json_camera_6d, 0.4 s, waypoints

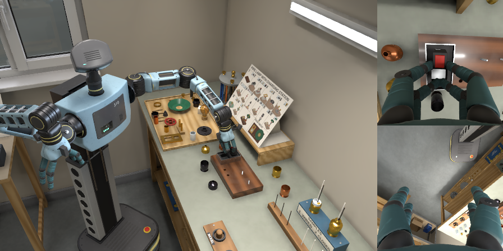R -419 151 1057, 0 80 60, 52 -51 69, 112, tips 19 -66 131, 19 66 131, -19 66 131, -19 -66 131. L 206 126 1642, 19 82 54, 34 46 -82, 17, tips 19 16 130, 19 -18 131, -19 -5 127, -19 5 127. Base. Camera 1175, 0 -80 -59
{"right": {"position": [-0.419, 0.151, 1.057], "rotation": [-0.856, -0.310, 0.413, 0.516, -0.509, 0.689], "gripper": 0.112, "thumb": [0.019, -0.066, 0.131], "index": [0.019, 0.066, 0.131], "middle": [-0.019, 0.066, 0.131], "ring": [-0.019, -0.066, 0.131]}, "left": {"position": [0.206, 0.126, 1.642], "rotation": [0.921, -0.340, 0.189, 0.338, 0.460, -0.821], "gripper": 0.017, "thumb": [0.019, 0.016, 0.130], "index": [0.019, -0.018, 0.131], "middle": [-0.019, -0.005, 0.127], "ring": [-0.019, 0.005, 0.127]}, "base": [0.000, 0.000, 0.000]}

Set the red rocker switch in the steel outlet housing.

{"right": {"position": [-0.419, 0.151, 1.057], "rotation": [-0.856, -0.310, 0.413, 0.516, -0.509, 0.689], "gripper": 0.112, "thumb": [0.019, -0.066, 0.131], "index": [0.019, 0.066, 0.131], "middle": [-0.019, 0.066, 0.131], "ring": [-0.019, -0.066, 0.131]}, "left": {"position": [0.206, 0.130, 1.645], "rotation": [0.921, -0.340, 0.189, 0.338, 0.460, -0.821], "gripper": 0.002, "thumb": [0.019, -0.006, 0.119], "index": [0.019, 0.017, 0.111], "middle": [-0.019, 0.017, 0.113], "ring": [-0.019, -0.017, 0.113]}, "base": [0.000, 0.000, 0.000]}
